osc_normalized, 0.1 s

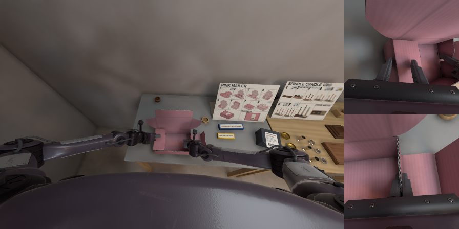R 439 -108 25, 57 1 -82, 2 -100 0, 2. L 436 132 85, 43 -48 -77, -21 -88 43, 40. Base. Camera 124 4 824, 56 3 -83, 5 -100 0

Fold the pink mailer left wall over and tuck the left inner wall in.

[0.000, 0.000, 0.000, 0.000, 0.000, 0.000, 1.00, 0.000, -0.007, -0.016, 0.095, -0.044, 0.057, 0.27, 0.000, 0.000, 0.000]
